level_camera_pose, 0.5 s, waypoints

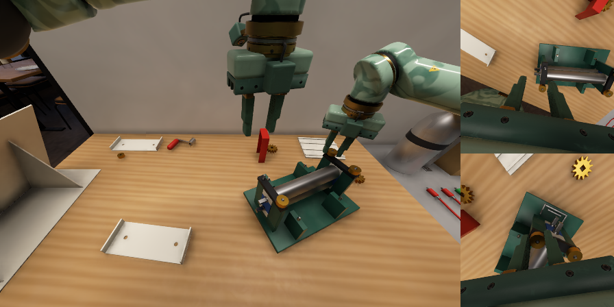R 297 291 335, 1 100 2, 88 0 -47, 25. L 54 157 249, 0 100 0, 97 0 26, 37. Base. Head 1 42. Camera 447, 0 67 74, 100 0 0
R574573334501600502588500453025 L514539312500600500597500526037 B500500500 E500500

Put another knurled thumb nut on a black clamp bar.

R574573333500600501487501401016
